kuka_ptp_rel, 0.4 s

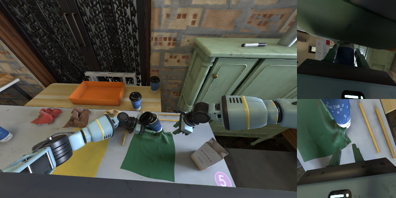R joints 111 41 -122 106 86 -38 -13, 459 -140 83, 9 36 -93, 98 -22 1, 35. L joints 63 25 -72 70 130 -43 86, 488 -11 37, 0 -93 -36, 100 0 1, 54. Torso joints 459. Base. Head 3 45. Camera 162 4 628, 71 4 -71, 5 -100 0

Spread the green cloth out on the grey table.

R: PTP_REL {A1 0.10, A2 0.23, A3 0.07, A4 0.18, A5 0.08, A6 -0.14, A7 -0.12}
L: PTP_REL {A1 -0.02, A2 0.03, A3 -0.02, A4 0.09, A5 -0.03, A6 0.06, A7 0.03}
L: GRIP(48.7)
